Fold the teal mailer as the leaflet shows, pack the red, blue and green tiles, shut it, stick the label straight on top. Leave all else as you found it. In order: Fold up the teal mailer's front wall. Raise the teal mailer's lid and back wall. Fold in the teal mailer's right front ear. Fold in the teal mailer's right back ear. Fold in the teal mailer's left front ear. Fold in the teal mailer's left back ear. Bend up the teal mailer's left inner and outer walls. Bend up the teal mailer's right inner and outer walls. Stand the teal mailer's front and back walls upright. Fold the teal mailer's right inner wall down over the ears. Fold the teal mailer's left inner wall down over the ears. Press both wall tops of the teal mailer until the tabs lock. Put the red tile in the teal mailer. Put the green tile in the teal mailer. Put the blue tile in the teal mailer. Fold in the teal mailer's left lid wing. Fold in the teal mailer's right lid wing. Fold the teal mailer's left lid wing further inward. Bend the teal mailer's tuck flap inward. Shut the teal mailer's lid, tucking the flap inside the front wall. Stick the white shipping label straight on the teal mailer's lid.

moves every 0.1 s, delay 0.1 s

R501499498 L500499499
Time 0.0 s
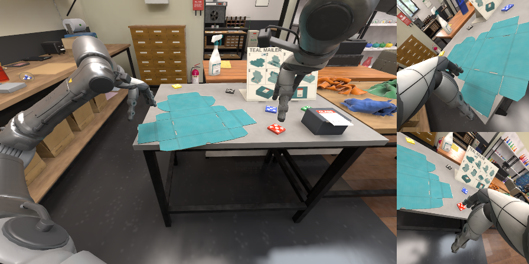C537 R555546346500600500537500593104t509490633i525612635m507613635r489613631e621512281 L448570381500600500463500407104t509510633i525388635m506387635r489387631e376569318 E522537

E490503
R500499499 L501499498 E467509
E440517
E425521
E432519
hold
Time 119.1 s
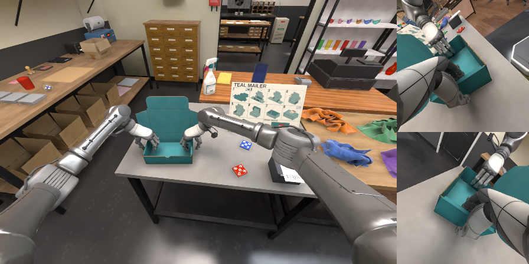C542 R492652389500600500400500498036t514525634i524576635m507577635r489577631e572582326 L435651388500600500400500498036t514476634i525423635m507424635r489423631e394602305 E503542

R504469498500501500500e507482505 L498470499500499500500
R506476498500503500500 L495478498499497500500
R513487496500506500500 L489487496499494500500
R518494495500509500500 L484494495500491500500
R515499496499507500500 L488498495
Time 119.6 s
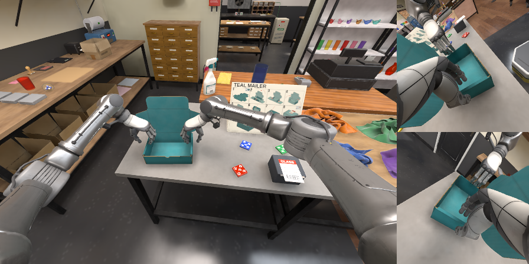C542 R495639388500600500400500503036t514525634i524576635m507577635r489577631e580574327 L433638387500600500400500494036t514476634i525423635m507424635r489423631e390598304 E503542

R506500497 L496499497500497500500
hold
hold
hold
hold
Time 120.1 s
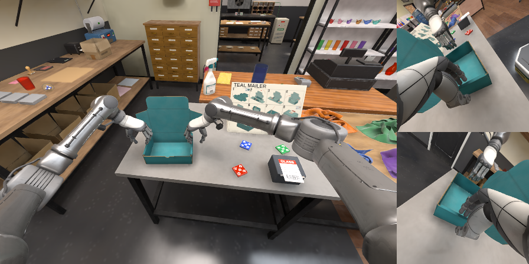C542 R498639388500600499400500509036t514525634i524576635m507577635r489577631e584574326 L429638386500600500401500488036t514476634i525423635m507424635r489423631e387599302 E503542

hold
L501498498
hold
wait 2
R501505498
R500511498
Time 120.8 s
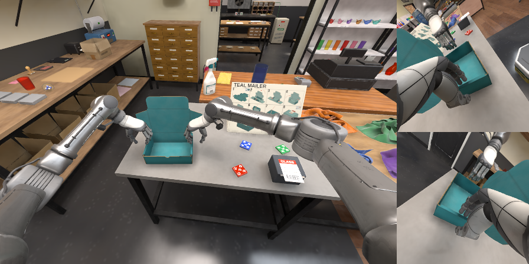C542 R498639388500600499400500509036t514525634i524576635m507577635r489577631e584574327 L429638386500600500401500488036t514476634i525423635m507424635r489423631e387599302 E503542

R500515498
R500514498
R502518498i500501501m500502502
R503521498m500504503 L501501500
R504521498i501504502 L501507501
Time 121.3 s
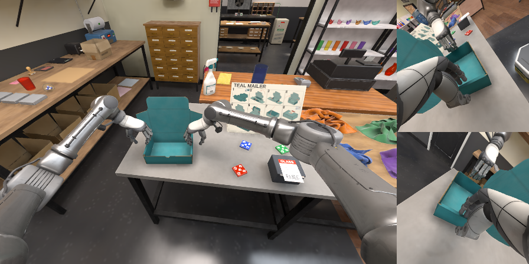C542 R497642389499600500400499509033t514525634i524574634m506573632r489577631e583578327 L429638387500600500401500488036t514476634i525423635m507424635r489423631e387599303 E503542

R505518498m500508507r500503501 L500513501
R506505498i501500500m500511510 L500516500
R507492498i500499499m500512510 L501515500i499498501
R505478499m500511508e503484504 L501518500m500498500
R501468500499500499500m501508504e504479505 L500522500i499495502m500497501
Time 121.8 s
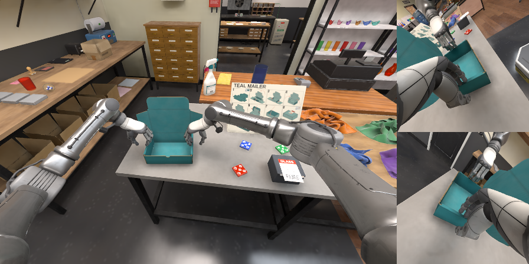C542 R498641389499600501400499509035t514525634i525577636m506575635r489578631e584577327 L429641388501600500401501488033t514476634i525427634m507426634r489423631e388600303 E503542

R499475501m500498499e503482504 L498523499500500502500i499493503m500495502
R498491501m500495497e499495502 L497520499i499491504m500493503
R498500502e498499501 L497509500i499490504m500492503
Rm500497498e499500500 L497496500i499489504m500491504
L499481500i499489503m500492503
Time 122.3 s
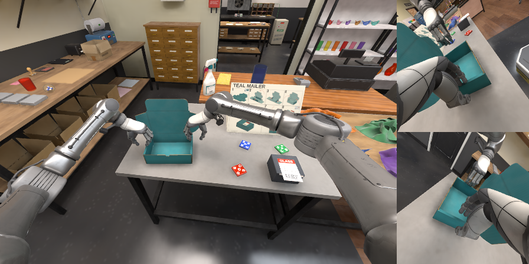C542 R498632389500600500400500509037t514525634i525577635m506579637r489578631e584571329 L429642388503600500401503488031t514476634i525429634m506428634r489423631e388600304 E503542

L501468499i500494501
L501471496i501503499m500501500
L502485495i501506498m500504498
hold
hold
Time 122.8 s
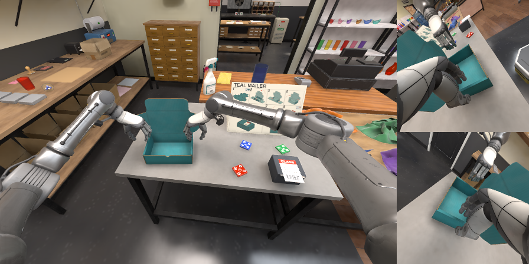C542 R498632387500600500400500509036t514525634i525577635m506577635r489578631e586571327 L429632386500600500401500488038t514476634i525421636m506421636r489423631e386597302 E503542

Lm500501500
hold
L501499499
R501499499
hold
